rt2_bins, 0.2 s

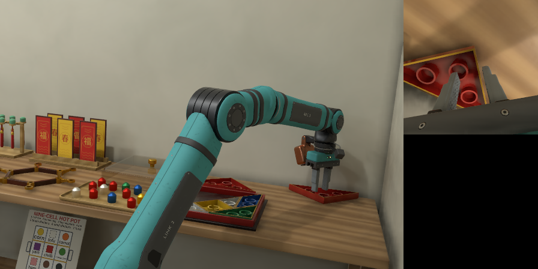R 948 -157 47, 0 0 -100, -90 43 0, 38. Camera -536 -620 468, 83 53 -18, 54 -84 7

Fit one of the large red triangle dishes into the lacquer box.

0 128 128 125 128 128 128 168
